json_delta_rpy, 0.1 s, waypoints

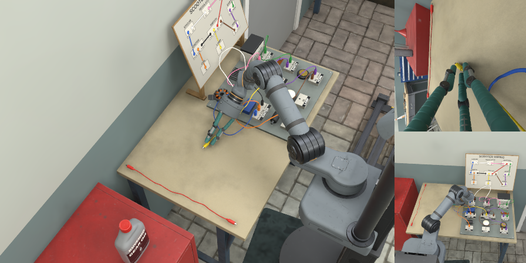R 623 -11 9, 19 74 -64, 76 -52 -38, 21. Base. Camera 2 911 1653, 34 -46 -82, -85 -52 -6

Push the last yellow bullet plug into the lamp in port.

{"arm": {"position": {"x": 0.5, "y": 0.7, "z": -3.8}, "rotation": {"roll": -0.2, "pitch": -0.5, "yaw": 0.8}, "grip": 0.08}, "base": {"forward": 0.0, "left": -0.5, "turn_left": 0.0}}
